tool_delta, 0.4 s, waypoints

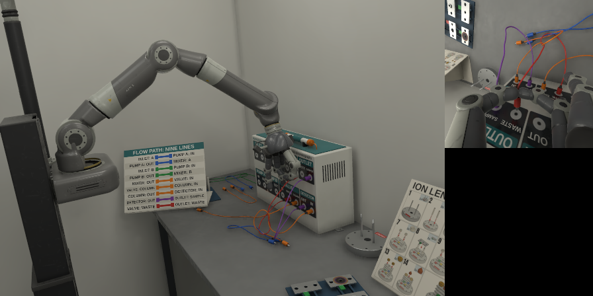R 185 491 1378, 20 94 -28, -42 34 84, 0, tips 0 -13 158, 30 96 175, 0 8 160, -30 97 175. Base. Camera 689, -3 25 97, 99 11 0

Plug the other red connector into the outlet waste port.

R490499501500500500501t500504498i500500500m500495497r500500500
